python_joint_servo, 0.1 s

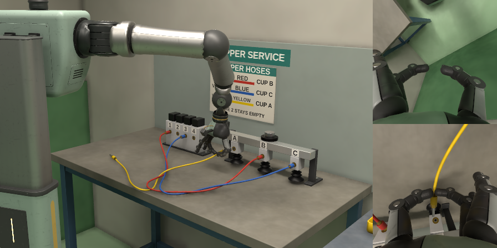R joints 88 86 -118 97 -54 1 35, 392 -531 72, 8 10 -99, 42 90 12, 1, tips 0 -12 129, 23 81 143, 0 7 132, -23 82 143. L joints 97 88 -98 128 -82 0 64, 382 399 232, 9 -8 -99, -40 91 -12, 21, tips 0 20 129, 23 -101 130, 0 -19 131, -23 -103 129. Torso joints 876. Base. Camera -1258 -938 645, 92 30 -25, 31 -95 0
right.servo_j([1.531, 1.501, -2.063, 1.695, -0.942, 0.013, 0.612])
right.gripper.move(0.001)
right.move_thumb(0.000, -0.012, 0.129)
right.move_index(0.023, 0.081, 0.143)
right.move_middle(0.000, 0.007, 0.132)
right.move_ring(-0.023, 0.082, 0.143)
left.servo_j([1.701, 1.532, -1.705, 2.227, -1.436, 0.005, 1.111])
left.gripper.move(0.021)
left.move_thumb(0.000, 0.020, 0.129)
left.move_index(0.023, -0.101, 0.130)
left.move_middle(0.000, -0.019, 0.131)
left.move_ring(-0.023, -0.103, 0.129)
torso.move(0.876)
base.move(0.000, 0.000, 0.000)

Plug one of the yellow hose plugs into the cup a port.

right.servo_j([1.517, 1.470, -2.066, 1.654, -0.922, 0.022, 0.609])
right.gripper.move(0.000)
right.move_thumb(0.000, -0.008, 0.127)
right.move_index(0.023, 0.093, 0.136)
right.move_middle(0.000, 0.000, 0.127)
right.move_ring(-0.023, 0.093, 0.136)
left.servo_j([1.702, 1.536, -1.704, 2.231, -1.437, 0.005, 1.112])
left.move_index(0.023, -0.103, 0.129)
left.move_middle(0.000, -0.018, 0.131)
left.move_ring(-0.023, -0.102, 0.129)
